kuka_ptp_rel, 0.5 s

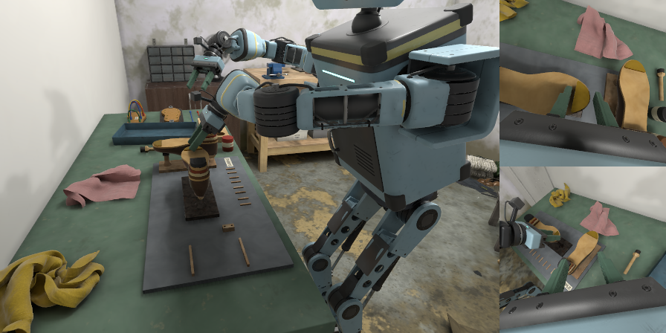R joints 123 87 -93 109 -63 55 -31, 492 -380 281, 51 56 -66, 74 -68 -1, 55. L joints 105 -12 -92 76 -134 87 91, 532 -154 147, 61 0 -79, 1 -100 1, 41. Torso joints 449. Base. Camera 574 749 501, -22 -87 -44, -97 24 1

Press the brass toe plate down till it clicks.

R: PTP_REL {A1 0.00, A2 0.07, A3 -0.01, A4 0.10, A5 -0.03, A6 -0.02, A7 0.03}
L: PTP_REL {A1 0.35, A2 -0.03, A3 0.31, A4 0.08, A5 0.29, A6 0.44, A7 -0.25}
L: GRIP(18.9)
